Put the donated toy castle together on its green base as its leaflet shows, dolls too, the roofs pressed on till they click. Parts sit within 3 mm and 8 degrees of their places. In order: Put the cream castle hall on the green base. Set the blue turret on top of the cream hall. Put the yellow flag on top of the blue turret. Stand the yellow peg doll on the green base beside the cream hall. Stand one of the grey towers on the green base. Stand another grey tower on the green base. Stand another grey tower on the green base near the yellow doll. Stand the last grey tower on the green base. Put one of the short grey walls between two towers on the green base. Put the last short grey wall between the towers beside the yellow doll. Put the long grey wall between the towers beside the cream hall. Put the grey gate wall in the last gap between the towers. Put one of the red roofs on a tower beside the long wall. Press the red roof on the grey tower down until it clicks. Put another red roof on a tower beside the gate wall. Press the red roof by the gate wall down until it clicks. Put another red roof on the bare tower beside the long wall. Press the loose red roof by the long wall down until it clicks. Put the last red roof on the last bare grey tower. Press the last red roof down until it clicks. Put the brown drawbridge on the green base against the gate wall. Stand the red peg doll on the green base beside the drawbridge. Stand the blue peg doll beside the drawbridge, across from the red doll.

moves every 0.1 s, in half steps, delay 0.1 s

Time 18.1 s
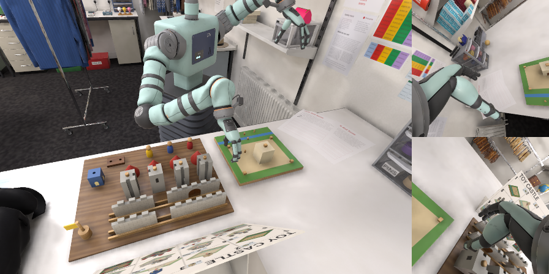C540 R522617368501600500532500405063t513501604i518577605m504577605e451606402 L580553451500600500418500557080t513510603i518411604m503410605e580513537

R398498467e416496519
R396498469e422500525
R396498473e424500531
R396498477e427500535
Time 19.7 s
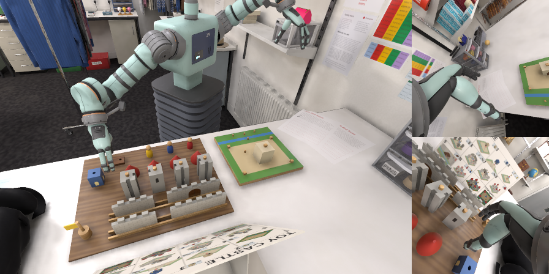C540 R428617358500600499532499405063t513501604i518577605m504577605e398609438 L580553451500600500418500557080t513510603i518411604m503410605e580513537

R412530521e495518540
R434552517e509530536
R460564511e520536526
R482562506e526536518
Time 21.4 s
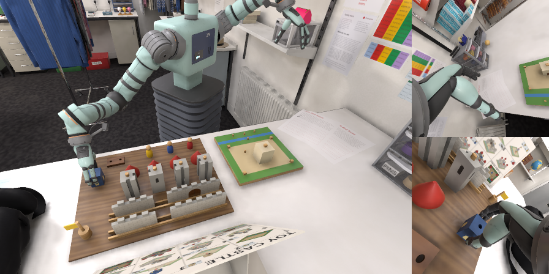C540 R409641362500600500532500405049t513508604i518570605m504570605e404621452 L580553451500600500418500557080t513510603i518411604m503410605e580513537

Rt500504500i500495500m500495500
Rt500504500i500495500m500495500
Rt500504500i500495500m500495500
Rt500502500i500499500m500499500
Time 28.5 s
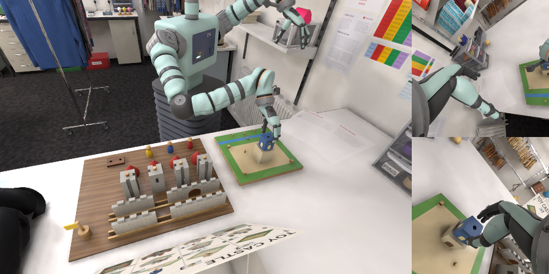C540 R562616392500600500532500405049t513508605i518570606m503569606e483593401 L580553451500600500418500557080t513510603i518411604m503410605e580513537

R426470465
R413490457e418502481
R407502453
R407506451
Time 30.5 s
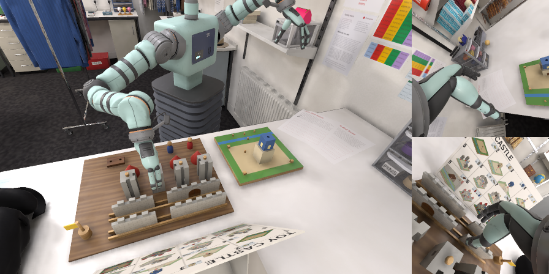C540 R465618341501600500533500406050t513508605i518570606m503570606e406590414 L580553451500600500418500557080t513510603i518411604m503410605e580513537

R409506453
R411506453
R409508455
R409508455
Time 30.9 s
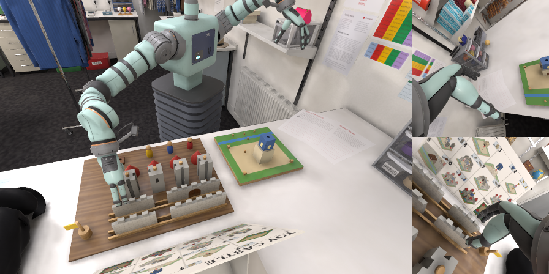C540 R445620330500600500533500406050t513508605i518570606m503570606e405592416 L580553451500600500418500557080t513510603i518411604m503410605e580513537

R411506455
R415506455
R423508459498498502500
R438512469
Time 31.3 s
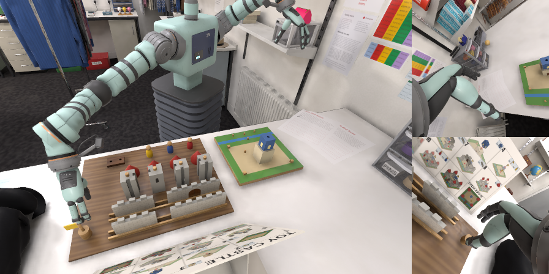C540 R425622319501600501533500406050t513508605i518570606m503570606e408590412 L580553451500600500418500557080t513510603i518411604m503410605e580513537

R458516479
R478518490
R496514498
R502506504
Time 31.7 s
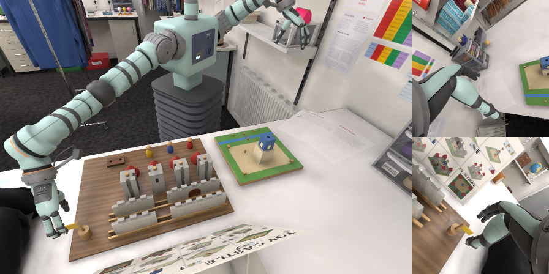C540 R415627313500600500534500406050t513508605i518570606m503570606e414587407 L580553450500600500418500557080t513510603i518411604m503410605e580513538

hold
hold
hold
hold
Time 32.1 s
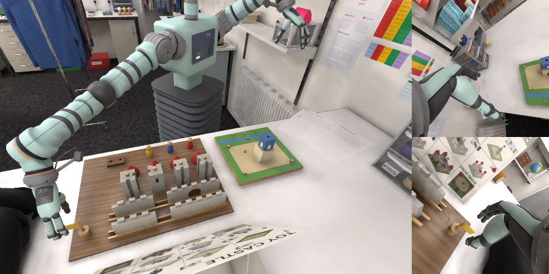C540 R415628313500600500534500406050t513508605i518570606m503570606e414588407 L580553451500600500418500557080t513510603i518411604m503410605e580513538

hold
R500510502500502498500t500505500i500496500m500494500
R500524502500502496500
R500526504500502496500i500496500m500494500
R500522504502502498500t500504500i500495500m500494500
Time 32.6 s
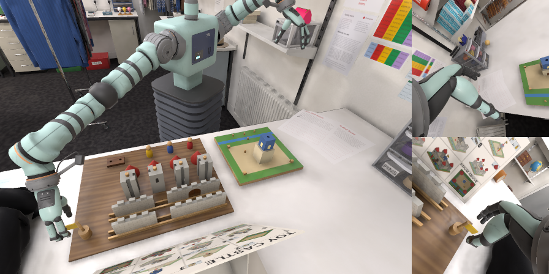C540 R415632313502600500533500405042t513512605i518567606m504565606e415589407 L580553451500600500418500557080t513510603i518411604m503410605e580513538

R500510504t500504500i500495500m500494500
Rt500504500i500494500m500494500
Rt500505500i500494500m500494500
Rt500505500i500494500m500494500
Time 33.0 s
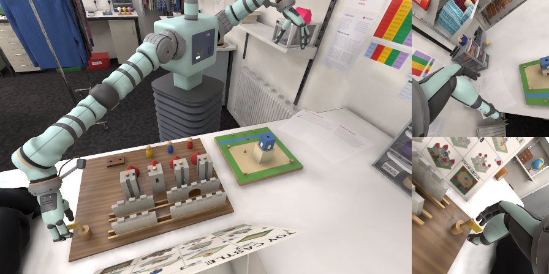C540 R415635313502600501532500405031t513516605i518561606m504558606e416590406 L580553451500600500418500557080t513510603i518411604m503410605e580513538

Rt500505500i500494500m500494500
R500496504t500505500i500493500m500494500
Rt500506500i500493500m500494500
Rt500506499i500493499m500494499
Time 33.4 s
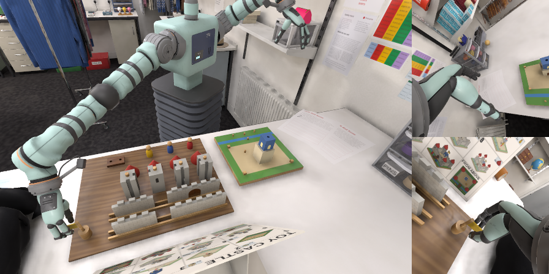C540 R415635313502600501532500405019t513521605i518554606m504551606e416590406 L580553451500600500418500557080t513510603i518411604m503410605e580513538

Rt500506499i500493499m500494499
Rt500505500i500494500m500494500
Ri500495500m500496500
Rt500504500i500496500
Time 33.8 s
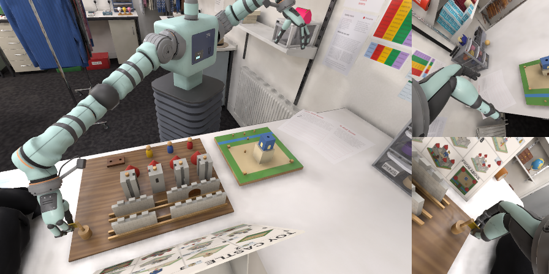C540 R415635313502600501532500405003t513529604i518545606m504543606e416590406 L580553451500600500418500557080t513510603i518411604m503410605e580513538

Rt500505500
Rt500504499i499497499m500498499
Rt500505498i499496498m500497499
hold
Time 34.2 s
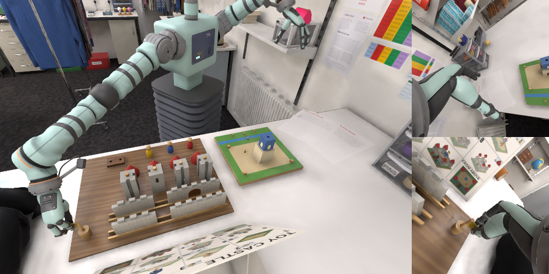C540 R415635313502600501532500405000t513530605i518543606m503542606e416590406 L580553451500600500418500557080t513510603i518411604m503410605e580513538

Rt500507498i500495499m500496499
hold
hold
hold
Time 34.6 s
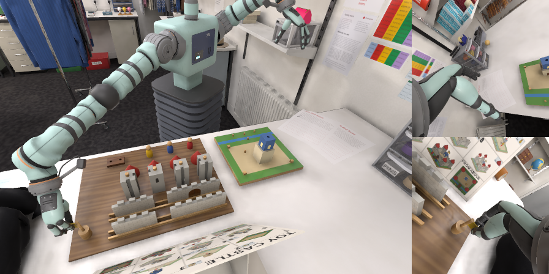C540 R415635313502600501532500405000t513530605i518542606m503541606e416590406 L580553451500600500418500557080t513510603i518411604m503410605e580513537

R498480504
R500462504
R506440504
R518424506
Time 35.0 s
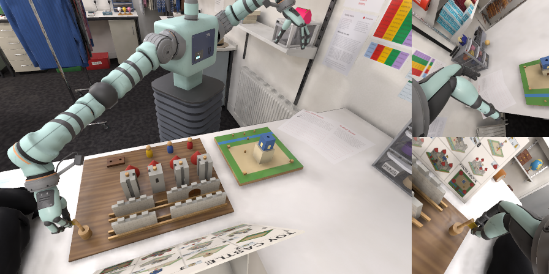C540 R415630313502600501532500405000t513530605i518542606m503541606e415588406 L580553450500600500418500557080t513510603i518411604m503410605e580513537

R546424511
R576436513500498500500
R596450513
R604462511
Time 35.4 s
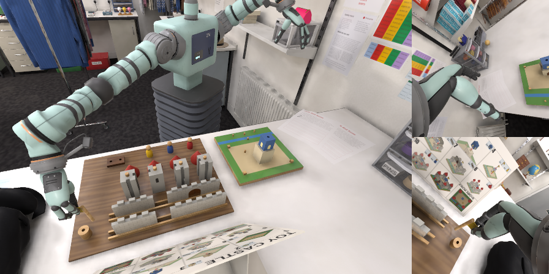C540 R427615315501600501532500405000t513530605i518542606m503541606e412585407 L580553451500600500418500557080t513510603i518411604m503410605e580513538

R608470512498498498500
R608476514
R608480516500498498500
R608480518
